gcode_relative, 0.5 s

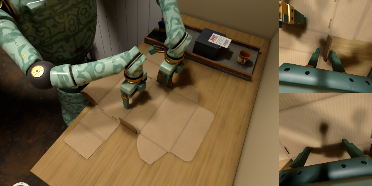R 560 -27 15, 1 0 -100, -13 99 0, 100. L 617 118 47, -5 -1 -100, -12 99 0, 35. Base. Camera 882 -354 669, -40 44 -81, 74 67 0

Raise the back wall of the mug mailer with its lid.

T1 G91 G1 X0.0 Y0.0 Z0.0 A0.0 B0.0 C0.0 S100.0
T2 G91 G1 X-0.2 Y-0.1 Z0.3 A0.0 B0.0 C0.0 S22.3
